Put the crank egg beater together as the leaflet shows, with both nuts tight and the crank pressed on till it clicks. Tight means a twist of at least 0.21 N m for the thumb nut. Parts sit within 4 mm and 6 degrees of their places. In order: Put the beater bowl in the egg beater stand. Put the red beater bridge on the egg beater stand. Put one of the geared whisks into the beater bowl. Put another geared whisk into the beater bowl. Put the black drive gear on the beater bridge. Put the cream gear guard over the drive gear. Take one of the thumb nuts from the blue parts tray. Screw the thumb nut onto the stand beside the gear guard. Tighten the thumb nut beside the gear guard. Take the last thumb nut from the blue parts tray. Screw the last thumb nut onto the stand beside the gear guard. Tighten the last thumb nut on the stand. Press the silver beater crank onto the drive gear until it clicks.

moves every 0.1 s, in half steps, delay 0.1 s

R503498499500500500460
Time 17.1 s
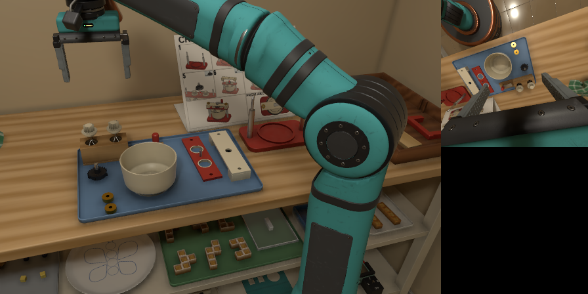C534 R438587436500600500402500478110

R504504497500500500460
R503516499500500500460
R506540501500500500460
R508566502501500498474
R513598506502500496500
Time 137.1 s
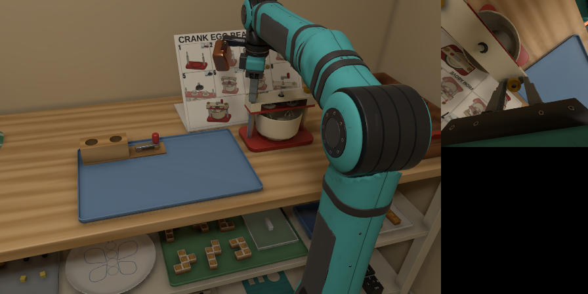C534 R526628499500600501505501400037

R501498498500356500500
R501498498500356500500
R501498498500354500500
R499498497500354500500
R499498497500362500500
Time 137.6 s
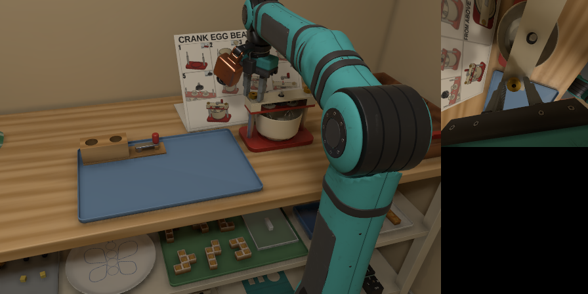C534 R527628499499600501593501462037

R499498497501400498500
hold
R501498498
R501498498498494499500
hold
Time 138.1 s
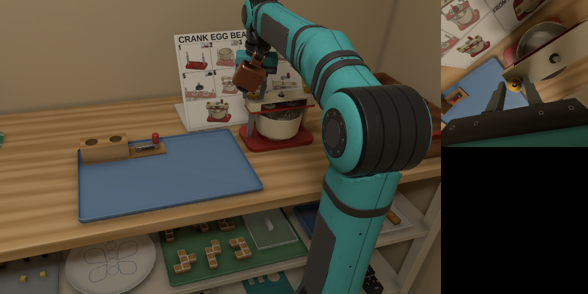C534 R526628499500600500600500495037

hold
hold
R501498498500548500478
R501498498500594500500
R501498498500630500500
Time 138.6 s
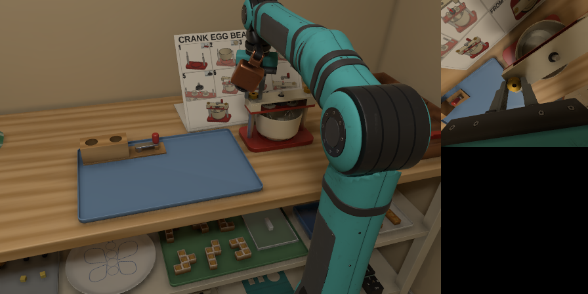C534 R526628499500600500597500475027

R501500498500640500500
R501500498502644501500
R501500498500646500500
R501500498500646500500
R502500496500646500500
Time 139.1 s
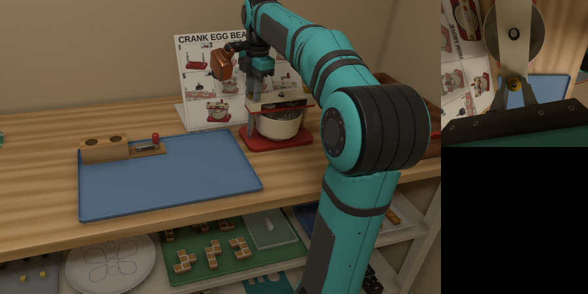C534 R526628499500600500520500402026

R502500496500646500500
R502500496500646500500
R503500495500646500500
R503500495500646500500
R500498496500646500500
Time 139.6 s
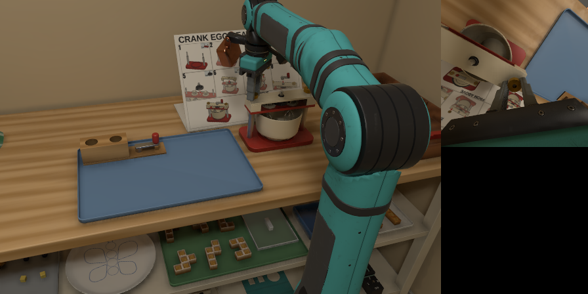C534 R526628499500600500426500433025

R500498496500644500500
R500498496500644500500
R500498496500646500500
R500498496498646499500
R500498496498646499500
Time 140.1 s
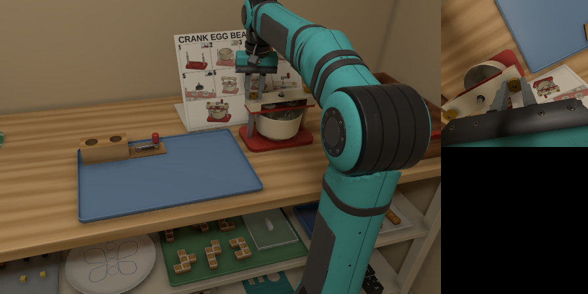C534 R527628499500600500402500519025

R500498496500646500500
R500498496500646500500
R500498496499646502500
R500498496499646502500
R498498495499644502500
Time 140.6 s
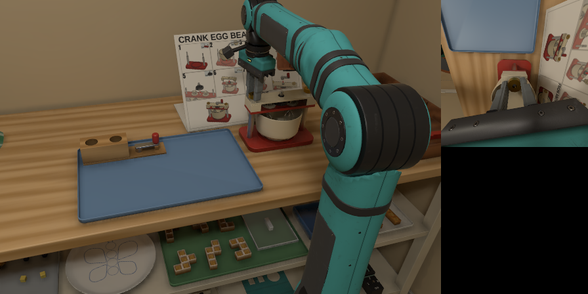C534 R527628499500600500466500594025

R498498495499644502500
R498498495499646502500
R500498496499646502500
R500498496499646502500
R500498496499638502500
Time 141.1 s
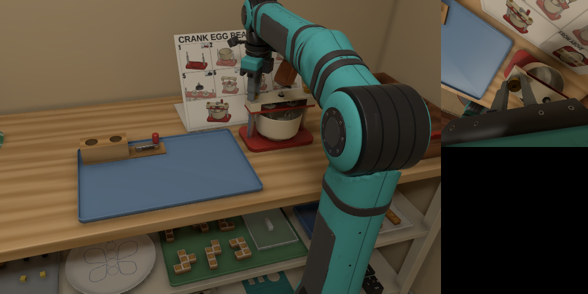C534 R527628499500600500564500577025

R499498497499600502500
R499498497499548502512
R499498497499474502500
R499498497499414502500
R499498497500376500500
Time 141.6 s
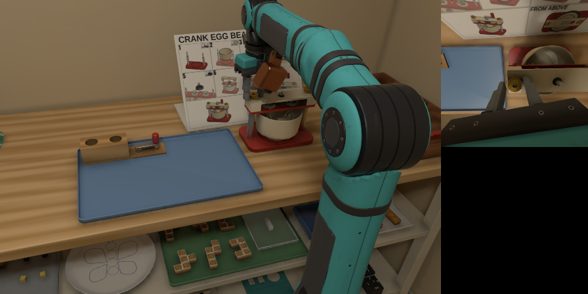C534 R526628499500600500580500560037

R501498498500360500500
R501498498500356500500
R501498498500354500500
R499498497502354501500
R499498497502354501500
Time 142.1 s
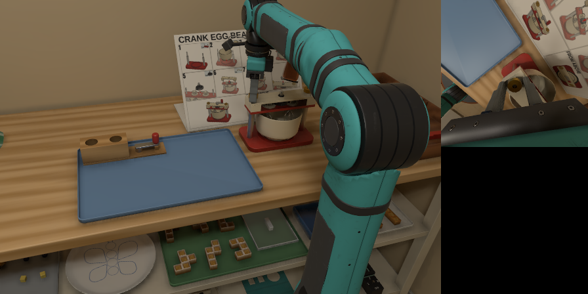C534 R526628499500600499481501598037

R500498496502354501500
R501498498501354498500
R501498498501354498500
R501498498502356501500
R501498498502356501500
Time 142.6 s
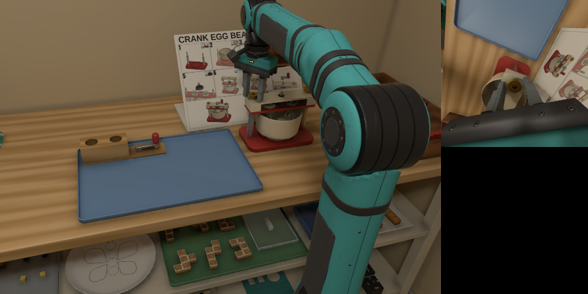C534 R526628499500600500406501534037

R501496498502356501500
R501496498500354500500
R501498498500354500500
R501498498500354500500
R501498498500354500500
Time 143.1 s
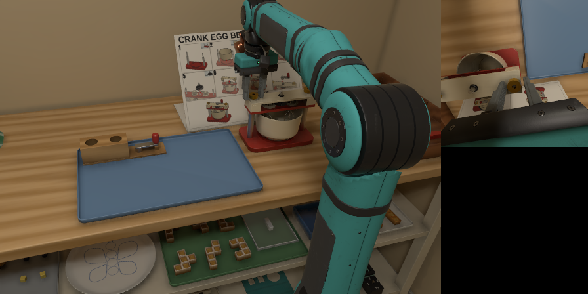C534 R527628499501600500423501437037

R501498498500354500500
R501498498500354500500
R501498498500356500500
R501498498500356500500
R499498497500356500500
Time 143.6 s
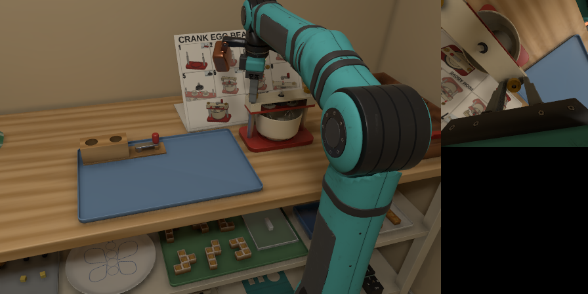C534 R527628499500600501504501400037

R499498497500354500500
R499498497500354500500
R501498498498354499500
R501498498498354499500
R501498498498362499500
